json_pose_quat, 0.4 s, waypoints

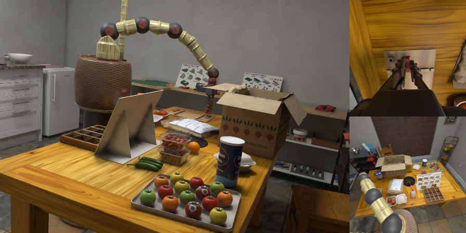R 599 513 852, 0 0 -100, 15 -99 0, 11. Base. Camera 1622 -1582 1302, -52 83 -22, 83 55 11
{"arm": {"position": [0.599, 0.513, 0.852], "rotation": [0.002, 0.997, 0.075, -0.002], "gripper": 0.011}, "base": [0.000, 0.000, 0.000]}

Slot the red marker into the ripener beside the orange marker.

{"arm": {"position": [0.599, 0.505, 0.934], "rotation": [0.001, 0.997, 0.071, -0.001], "gripper": 0.000}}
